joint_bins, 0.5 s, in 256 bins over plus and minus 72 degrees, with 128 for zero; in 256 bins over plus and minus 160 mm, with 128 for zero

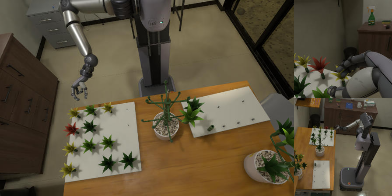R joints 82 109 63 124 -7 50 -5, 408 -457 152, 82 7 -56, 9 -100 0, 29, tips 13 18 105, 19 60 106, 6 60 105, -8 34 55. Torso joints 845. Base. Camera 826 -106 807, -48 -1 -88, 13 99 -9

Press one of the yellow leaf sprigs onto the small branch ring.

132 102 94 95 108 138 180 93 128 128 128 128 128 128 128 128 128 128 128 128 128 128 128 128
